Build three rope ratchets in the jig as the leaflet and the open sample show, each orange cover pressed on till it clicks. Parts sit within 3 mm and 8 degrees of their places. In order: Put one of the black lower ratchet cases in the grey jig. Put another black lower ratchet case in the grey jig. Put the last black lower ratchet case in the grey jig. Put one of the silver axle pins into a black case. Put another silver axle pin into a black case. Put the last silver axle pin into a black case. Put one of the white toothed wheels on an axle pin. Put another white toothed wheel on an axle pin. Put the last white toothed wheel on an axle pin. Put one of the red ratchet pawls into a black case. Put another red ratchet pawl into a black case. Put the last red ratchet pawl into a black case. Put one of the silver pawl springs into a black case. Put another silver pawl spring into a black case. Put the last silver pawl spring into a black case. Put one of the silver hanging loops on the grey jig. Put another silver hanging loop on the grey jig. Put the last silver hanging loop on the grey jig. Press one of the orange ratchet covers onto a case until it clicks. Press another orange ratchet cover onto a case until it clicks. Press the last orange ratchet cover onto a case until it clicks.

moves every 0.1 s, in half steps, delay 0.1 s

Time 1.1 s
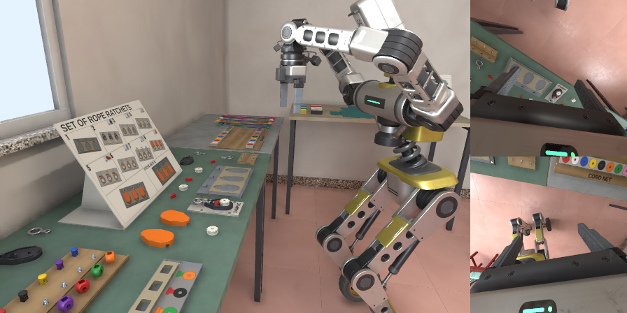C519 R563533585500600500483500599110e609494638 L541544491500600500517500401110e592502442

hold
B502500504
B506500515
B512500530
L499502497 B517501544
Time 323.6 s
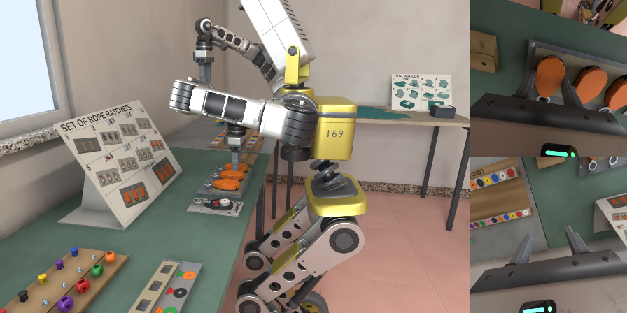C519 R470532584500600500478500402062e530508609 L501603523499600501479500402049e467530462

L500504500
hold
hold
hold
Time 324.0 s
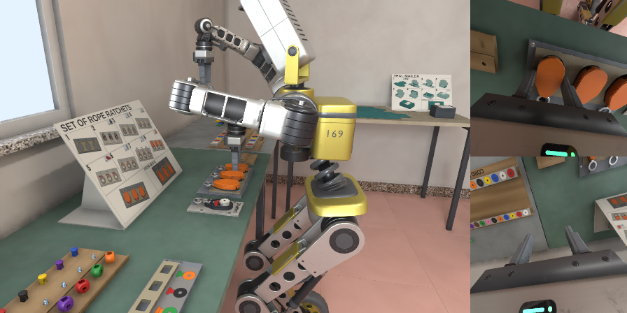C519 R469532584500600500478500402062e530508609 L501603523500600500479500402049e467530462

hold
hold
hold
hold
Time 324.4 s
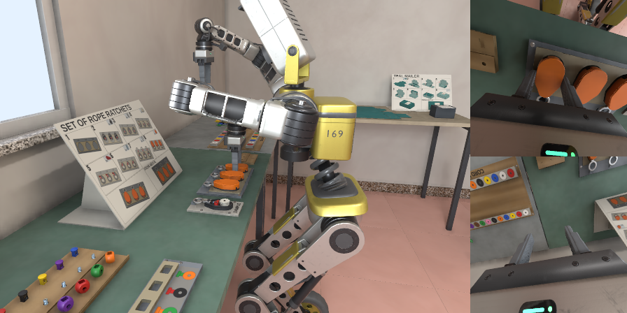C519 R469532584500600500478500402062e530508609 L501603523500600500479500402049e467530462

hold
hold
hold
hold
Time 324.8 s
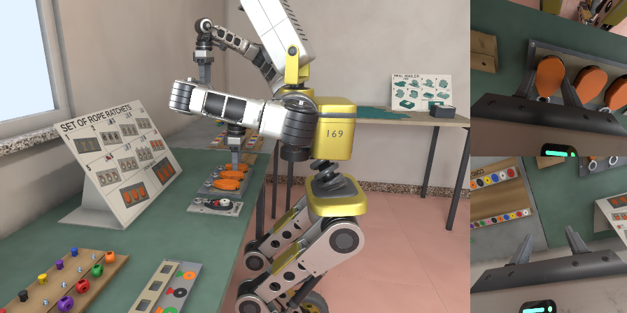C519 R469532584500600500478500402062e530508609 L501603523500600500479500402049e467530462

hold
hold
hold
hold
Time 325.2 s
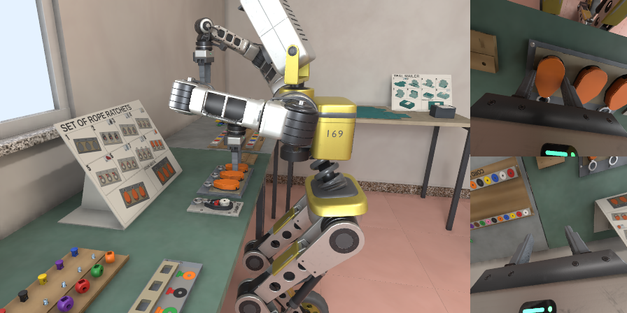C519 R469532584500600500478500402062e530508609 L501603523500600500479500402049e467530462

hold
hold
hold
hold
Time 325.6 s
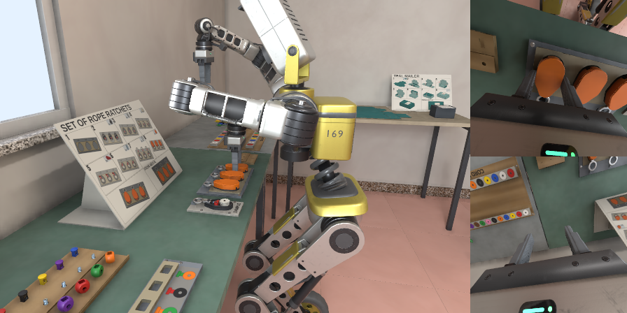C519 R469532584500600500478500402062e530508609 L501603523500600500479500402049e467530462

hold
hold
hold
hold
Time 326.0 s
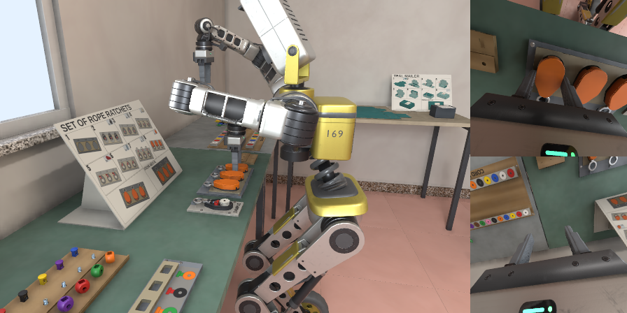C519 R469532584500600500478500402062e530508609 L501603523500600500479500402049e467530462

hold
hold
hold
hold
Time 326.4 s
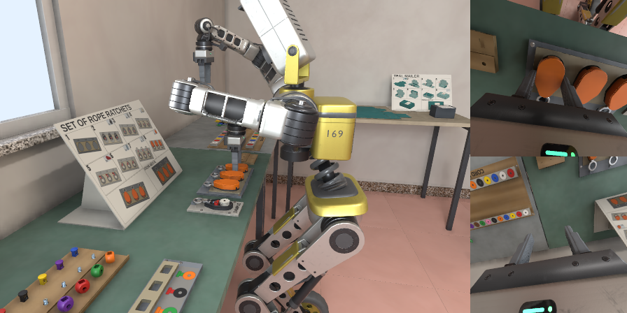C519 R469532584500600500478500402062e530508609 L501603523500600500479500402049e467530462

hold
hold
hold
hold
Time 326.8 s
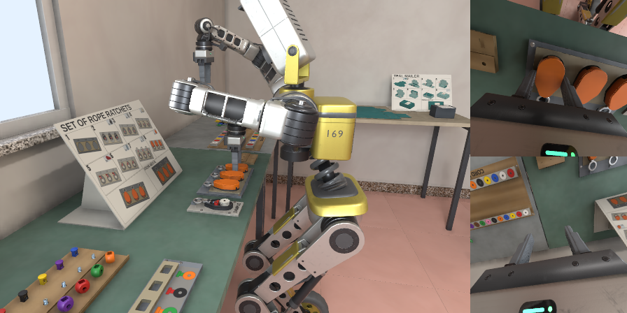C519 R469532584500600500478500402062e530508609 L501603523500600500479500402049e467530462

hold
hold
hold
hold
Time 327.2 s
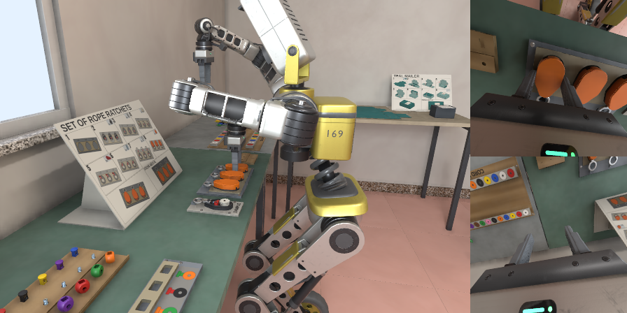C519 R469532584500600500478500402062e530508609 L501603523500600500479500402049e467530462

hold
hold
hold
hold
